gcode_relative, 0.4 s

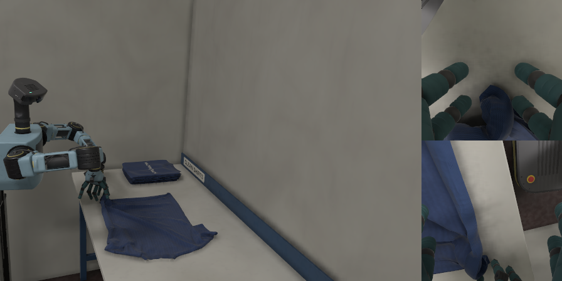R 361 9 926, 0 0 -100, -99 12 0, 112, tips 18 -66 131, 19 66 131, -19 66 131, -19 -67 131. L 378 187 836, -1 0 -100, 64 77 0, 42, tips 19 29 131, 19 -29 131, -19 -28 131, -19 29 131. Base. Camera 368 -1792 1750, 30 92 -27, 96 -28 9

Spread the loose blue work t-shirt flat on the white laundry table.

T2 G91 G1 X2.6 Y-3.0 Z-11.9 A0.0 B0.0 C0.0 S41.5
